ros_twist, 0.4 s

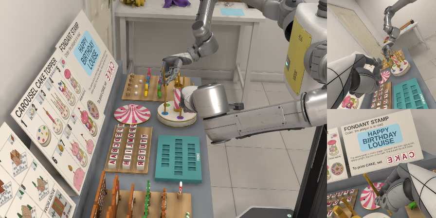R 578 -121 1034, 29 67 -68, 92 -38 2, 0, tips 17 43 134, 17 60 135, 7 49 68, -12 46 60. L 489 299 1138, 9 -33 -94, -25 91 -34, 0, tips 27 -85 102, 31 -119 131, 5 -44 70, -10 -41 63. Base. Camera 560 1313 1768, 1 -86 -51, -100 -3 3

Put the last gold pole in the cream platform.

right_twist: {linear: {x: -0.009, y: 0.009, z: 0.007}, angular: {x: 0.29, y: -0.12, z: 0.48}}
right_gripper: {position: 0.000}
right_thumb: {thumb_x: 0.000, thumb_y: 0.000, thumb_z: 0.000}
right_index: {index_x: 0.000, index_y: 0.000, index_z: 0.000}
right_middle: {middle_x: 0.000, middle_y: 0.000, middle_z: 0.000}
right_ring: {ring_x: 0.000, ring_y: 0.000, ring_z: 0.000}
left_twist: {linear: {x: -0.001, y: 0.000, z: 0.000}, angular: {x: 0.00, y: 0.00, z: 0.00}}
left_gripper: {position: 0.000}
left_thumb: {thumb_x: 0.000, thumb_y: 0.000, thumb_z: 0.000}
left_index: {index_x: 0.000, index_y: 0.000, index_z: 0.000}
left_middle: {middle_x: 0.000, middle_y: 0.000, middle_z: 0.000}
left_ring: {ring_x: 0.000, ring_y: 0.000, ring_z: 0.000}
cmd_vel: {linear: {x: 0.000, y: 0.000}, angular: {z: 0.000}}
